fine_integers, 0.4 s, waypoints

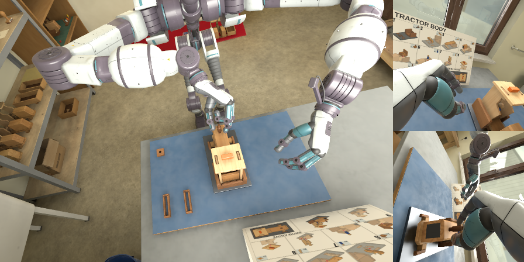R 704 -3 155, 62 -22 -75, 51 84 17, 14, tips 21 34 154, 23 83 155, 9 54 91. L 855 172 150, 0 -77 -64, -100 -1 0, 23, tips 21 -36 153, 30 -80 155, 6 -80 155. Base. Camera 1094 -40 771, -54 -6 -84, 15 97 -17
70444,-256,15465,7253,23113,-384,1444,2132,3363,15353,2273,8262,15522,883,5430,9149,85470,17194,15036,17052,-16872,8014,2325,2146,-3638,15321,2982,-7987,15464,610,-8019,15450,0,0,0

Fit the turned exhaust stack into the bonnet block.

69929,-1716,20433,7253,23112,-384,1441,2156,3329,15302,2246,8233,15517,881,5435,9256,85472,17194,15032,17053,-16871,8014,2310,2143,-3627,15317,2979,-7925,15469,612,-8025,15447,-6,13,2
